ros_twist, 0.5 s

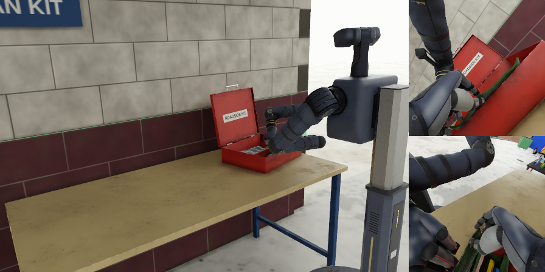R 490 25 129, -32 -20 -93, -42 91 -5, 13, tips 15 27 124, 15 67 125, 6 43 74, -10 40 66, -22 39 60. L 513 -68 128, 71 20 -67, -70 11 -71, 0, tips 17 -37 126, 17 -51 126, 6 -45 62, -10 -43 56, -22 -42 51. Base. Camera -775 1375 697, 80 -54 -25, -56 -82 -4

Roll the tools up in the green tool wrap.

right_twist: {linear: {x: -0.001, y: 0.008, z: 0.032}, angular: {x: 0.07, y: -0.04, z: -0.05}}
right_gripper: {position: 0.006}
right_thumb: {thumb_x: -0.001, thumb_y: 0.001, thumb_z: 0.000}
right_index: {index_x: 0.000, index_y: 0.000, index_z: 0.000}
right_middle: {middle_x: 0.000, middle_y: 0.000, middle_z: 0.001}
right_ring: {ring_x: 0.000, ring_y: 0.001, ring_z: -0.001}
right_little: {little_x: 0.001, little_y: 0.000, little_z: -0.001}
left_twist: {linear: {x: 0.000, y: 0.000, z: 0.000}, angular: {x: 0.00, y: 0.00, z: 0.00}}
left_gripper: {position: 0.000}
left_thumb: {thumb_x: 0.000, thumb_y: 0.000, thumb_z: 0.000}
left_index: {index_x: 0.000, index_y: 0.000, index_z: 0.000}
left_middle: {middle_x: 0.000, middle_y: 0.000, middle_z: 0.000}
left_ring: {ring_x: 0.000, ring_y: 0.000, ring_z: 0.000}
left_little: {little_x: 0.000, little_y: 0.000, little_z: 0.000}
cmd_vel: {linear: {x: 0.000, y: 0.000}, angular: {z: 0.000}}
